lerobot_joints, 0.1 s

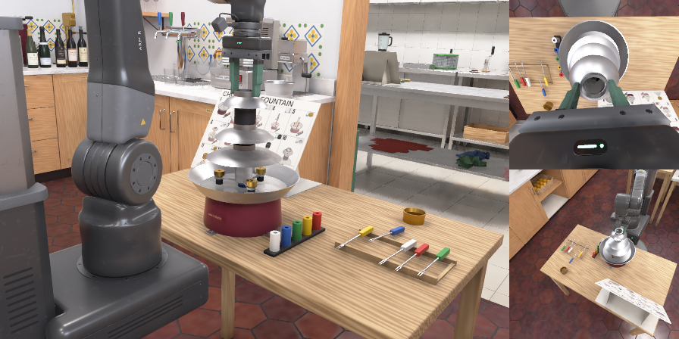R joints -15 8 90 0 82 11, 425 33 1091, 0 0 -100, -8 100 0, 53. Torso joints 399. Base. Camera -366 -697 1219, 72 63 -29, 67 -75 3
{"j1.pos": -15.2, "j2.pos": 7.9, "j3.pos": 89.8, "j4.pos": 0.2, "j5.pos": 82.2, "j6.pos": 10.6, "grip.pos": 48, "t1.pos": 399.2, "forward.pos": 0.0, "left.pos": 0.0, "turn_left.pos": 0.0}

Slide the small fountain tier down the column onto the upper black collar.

{"j1.pos": -15.2, "j2.pos": 8.0, "j3.pos": 89.9, "j4.pos": 0.2, "j5.pos": 82.0, "j6.pos": 10.6, "grip.pos": 39, "t1.pos": 399.2, "forward.pos": 0.1, "left.pos": 0.1, "turn_left.pos": 0.0}
